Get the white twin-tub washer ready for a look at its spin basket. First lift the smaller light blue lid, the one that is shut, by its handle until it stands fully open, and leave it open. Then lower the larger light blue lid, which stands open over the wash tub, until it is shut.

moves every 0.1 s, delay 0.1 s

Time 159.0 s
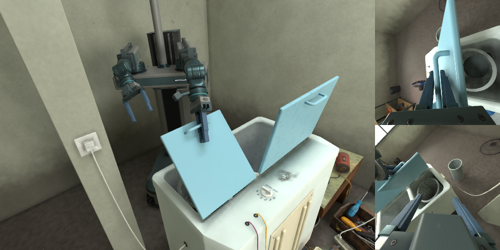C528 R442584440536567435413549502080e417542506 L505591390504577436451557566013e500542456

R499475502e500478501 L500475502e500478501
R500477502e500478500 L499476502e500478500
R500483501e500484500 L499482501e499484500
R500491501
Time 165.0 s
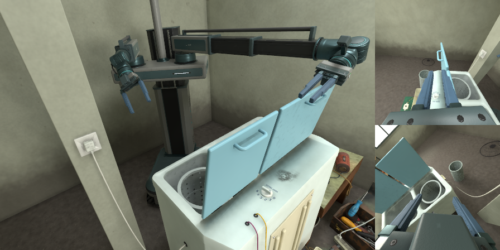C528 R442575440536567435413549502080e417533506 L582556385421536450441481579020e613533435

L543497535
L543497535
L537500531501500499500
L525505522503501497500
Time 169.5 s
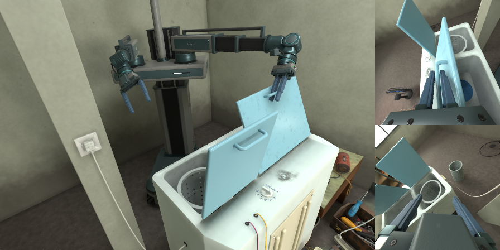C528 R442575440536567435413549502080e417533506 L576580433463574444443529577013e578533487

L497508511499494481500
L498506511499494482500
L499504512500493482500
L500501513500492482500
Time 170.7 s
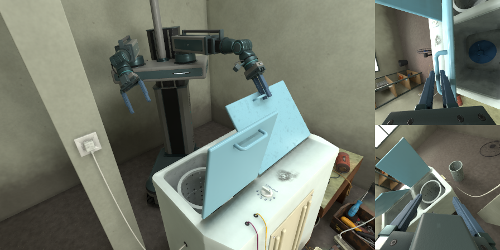C528 R442575440536567435413549502080e417533506 L577581447533576444454565561014e541533503

hold
R499501501 L499500501
R499507501e500508500 L499507501e500508500
R500516501e500516500 L499516501e500516500
R500524500e501522499 L500523500e501522498
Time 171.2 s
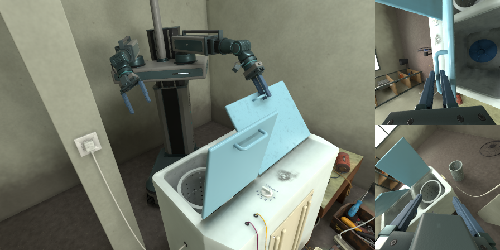C528 R442577440536567435413549502080e417537506 L576583447533576444454565561013e541537503

R500528500e501523497 L500527500e502523497
R499528501e501523497 L500528501e502523496
R499526501e501523499 L500526501e501523498
R499521501e500523502 L500521500e499523501
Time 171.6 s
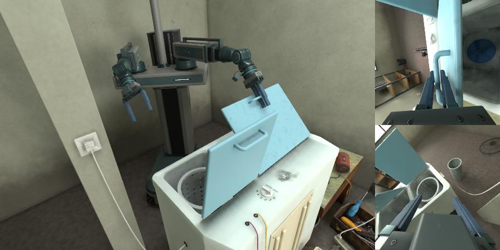C528 R442587440535568436412548503080e417544505 L576593447533577445454564561014e541544503

R500512500e499517503 L500513500e498517502
hold
hold
hold
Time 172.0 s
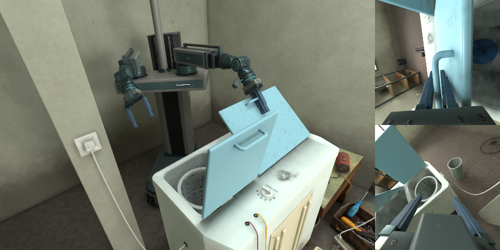C528 R442593440536567435413549502080e417551506 L576599447533576444454565560014e541551503

hold
L499498501
L497497501498502501500
L493495500496505503500
L490493500493508505500
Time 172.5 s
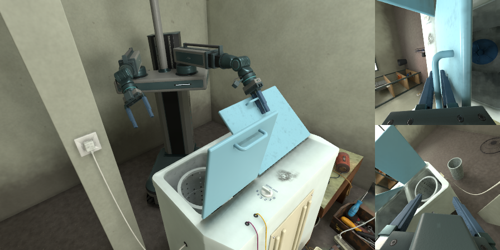C528 R442593440536567435413549502080e417551506 L576598447532575442455566560014e541551505

L488489501491510506500
L488487504490511507500
L487485507489511507500
R499499501 L488484510489511506500
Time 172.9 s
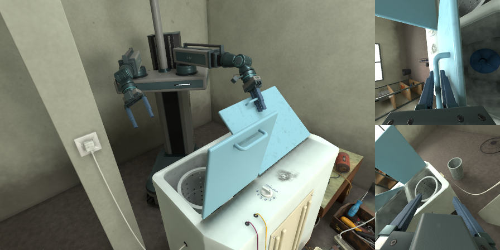C528 R442593440536567435413549502080e417551506 L571594448516569429457570558014e545551513

L490483512490511506500
L493485512492510505500
L495488510494507503500
L497492507496504501500
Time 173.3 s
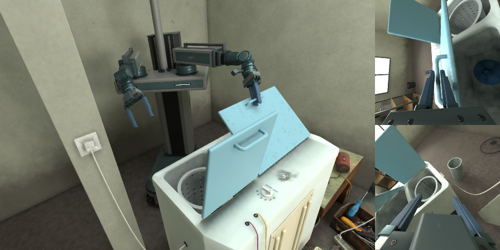C528 R442593440536567435413549502080e417551506 L568588452500559419460574554014e549551520

hold
hold
hold
R500501501 L500502500
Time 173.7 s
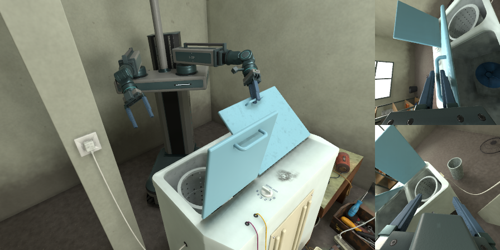C528 R442593440536567435413549502080e417551506 L567587453497557418460575554014e550551522

R500508501e500509500 L500508500e500509499
R499516501e500517500 L500516500e500517499
R499523500e501521499 L500523500e500521499
R499525500e501523499 L500525500e501523498
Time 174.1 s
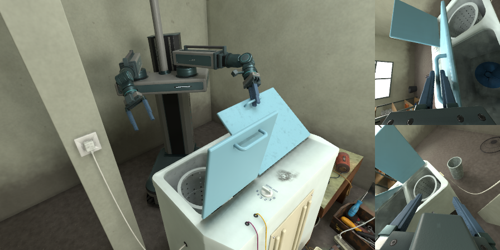C528 R442599440536567435413549502080e417557506 L567593453498558418460574554014e550557521

R500523501e501523500 L500523500e500523500
R500517501e500519501 L500516500e500519500
L500507501
hold
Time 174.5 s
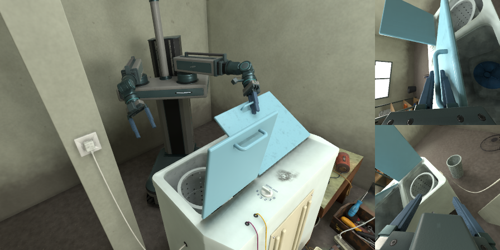C528 R442607440536567435413549502080e417565506 L567601453498557418460575553014e550565522

hold
hold
hold
L496497501499502502500
L492494501497505504500
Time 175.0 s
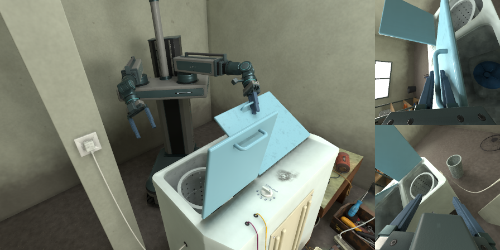C528 R442606440536567435413549502080e417564506 L567600453496557418460575553014e550564522

L488489504495509506500
L486485508493510506500
L491484512493508504500
L496486513494506501500
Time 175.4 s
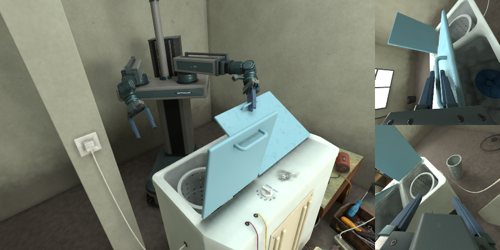C528 R442606440536567435413549502080e417564506 L563595456482549415461576552014e554564525

L499492508496503500500
L499496504
hold
hold
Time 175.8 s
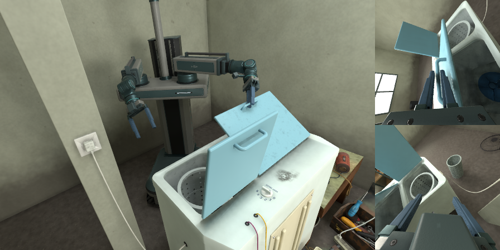C528 R442606440536567435413549502080e417564506 L563593458480546414462578550014e554564527

R499500501
R499504501e500506500 L500504500e501506500
R499512501e500514500 L500512500e501514500
R500520500e500520500 L500520500e500520500
R500521500e500522500 L500521500e500522500
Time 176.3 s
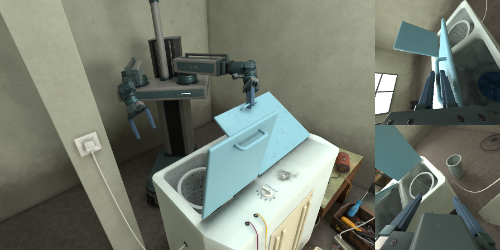C528 R442610440536567435413549502080e417569506 L563597458480546414462578550014e554569527

R500517500e500518500 L500516500e500518500
R499508501e500509500 L500508500e501509500
hold
hold
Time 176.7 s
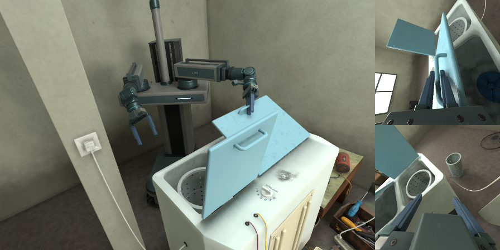C528 R442616440536567435413549502080e417574506 L563603458480546414462578550014e554574527

hold
hold
L495498503500502502500
L490498506501504505500
L485500510503506508500
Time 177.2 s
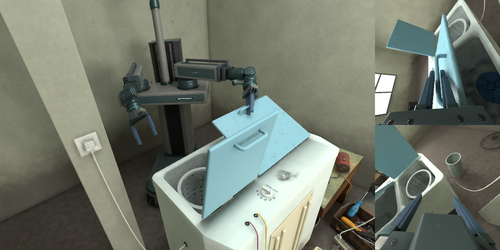C528 R442616440536567435413549502080e417574506 L562603458477546414461577551014e555574527

L484503512506506511500
L486508513509503511500
L490512514512501509500
L493516514513499507500
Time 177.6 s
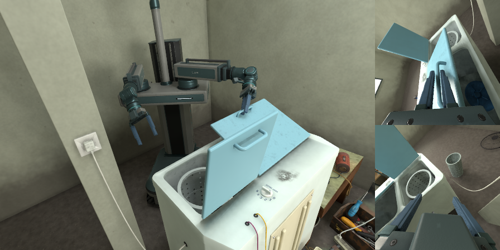C528 R442616440536567435413549502080e417574506 L555606464465551422453563562014e556574528

L496517512514498506500
L497519511515497504500
L498518510514497503500
L499511506509498501500
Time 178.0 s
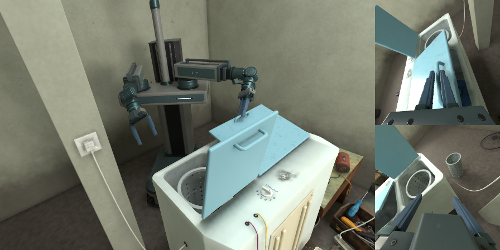C528 R442616440536567435413549502080e417574506 L554614468464564432447546571014e556574526

L500504503
L500500501
hold
L500499500500499500496
L500503502503499500500
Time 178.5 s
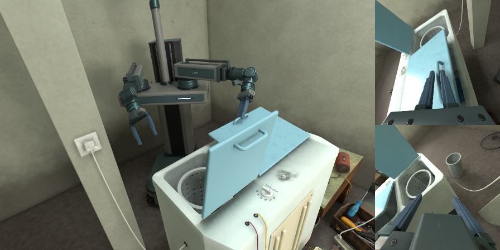C528 R442616440536567435413549502080e417574506 L554615469464566434446543572014e556574526

L499508503507498500500
L499514505511497499500
R500499500 L499519505514496498500
L499520505516496497500
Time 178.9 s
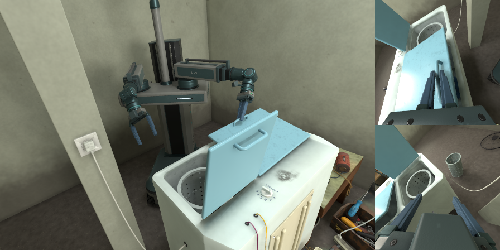C528 R442616440536567435413549502080e417574506 L553620470467573441444535575010e554574523

L500519505516497496500
L500516505514497496500
L500513504513498496500
L501510504511498496500
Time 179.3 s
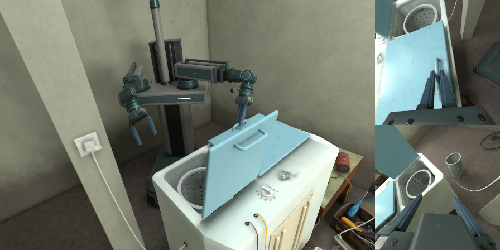C528 R442616440536567435413549502080e417574506 L553627472472585455442523578010e552574518

L501508504509499496500
L501505503506499497500
L501503502504499498500
hold
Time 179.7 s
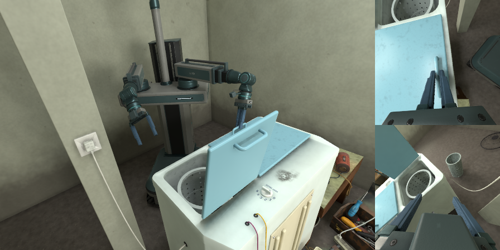C528 R442616440536567435413549502080e417574506 L554631473478591466441515579010e550574513

L499499501501500500500
L499499501500500500497
hold
L499499501500500500503
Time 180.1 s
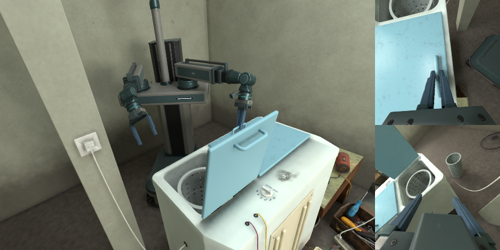C528 R442616440536567435413549502080e417574506 L554632473478592467440514579010e550574512

hold
L499499501500501500497
hold
L499499501500500500497
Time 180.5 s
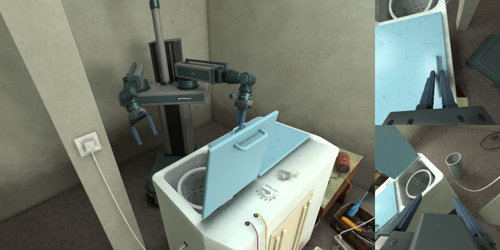C528 R442616440536567435413549502080e417574506 L554632473478592467441514579013e550574512

L500499501500500500496
hold
hold
hold
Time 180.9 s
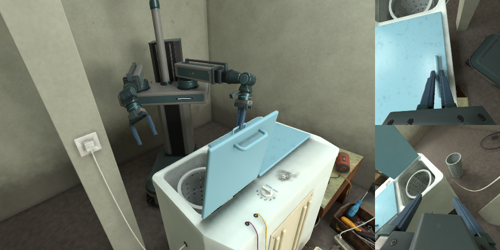C528 R442616440536567435413549502080e417574506 L554632473478592467440514579010e550574512

L499499501
hold
hold
L499499501500500500517
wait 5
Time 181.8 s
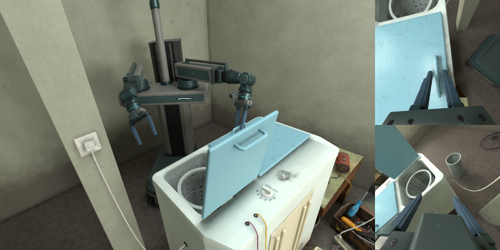C528 R442616440536567435413549502080e417574506 L553632474478592467440514579027e549574512

L500497501499500501500
L501494502496501502500
L502489504491502504500
L503484506488502507500
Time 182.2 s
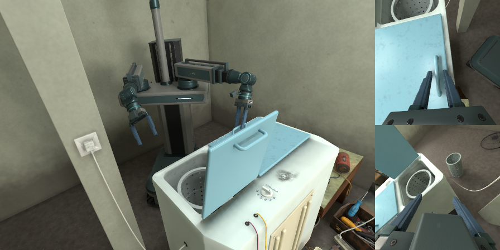C528 R442616440536567435413549502080e417574506 L554630474475589462441517579027e551574516

L504480507486503508500
L504478507485503507500
L505477508485504507500
L505475509485504506500
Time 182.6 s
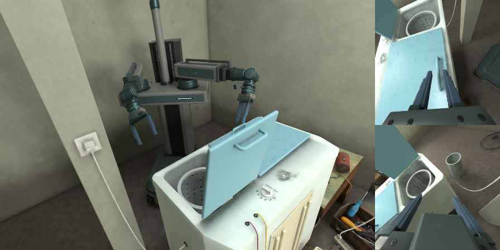C528 R442616440536567435413549502080e417574506 L556622477463576446442527577027e558574526

L506474509484504505500
L505473509484505504500
L504475508486505504500
L503480506489504502500
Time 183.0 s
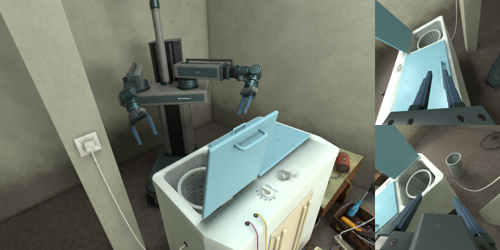C528 R442616440536567435413549502080e417574506 L558613480456562435445539574027e563574533

L502487504493502501500
hold
hold
hold
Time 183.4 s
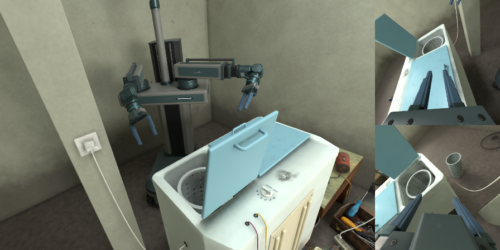C528 R442616440536567435413549502080e417574506 L559609482453555431446544572027e566574536

L499498501
hold
hold
hold
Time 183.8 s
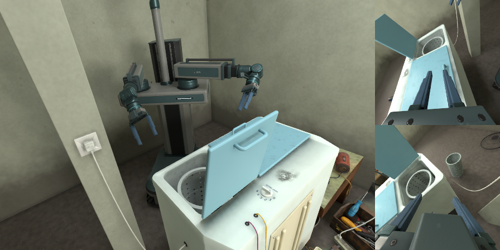C528 R442616440536567435413549502080e417574506 L559608482453555431446544572027e566574536

hold
hold
hold
hold
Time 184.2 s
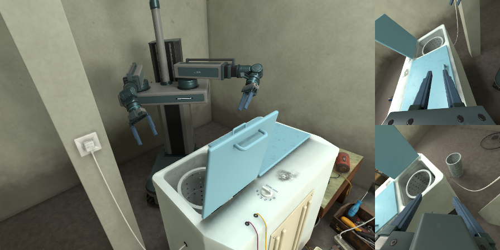C528 R442616440536567435413549502080e417574506 L559608482453555431446544572027e566574536

done
